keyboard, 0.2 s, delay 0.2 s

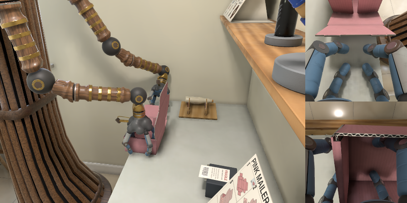R -72 710 1047, 1 100 3, 83 -2 56, 103, tips 0 -59 179, 61 -1 179, 0 63 179, -60 0 179. L 19 684 1427, -17 69 -70, -80 -51 -31, 49, tips 0 35 179, 35 0 178, 0 -34 178, -35 0 178. Base. Camera 1490, -1 40 92, 100 2 0

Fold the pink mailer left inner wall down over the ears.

R> x1 index -1 0 -1 middle 0 -1 -1 L> a8 r1 s31 k2 j1
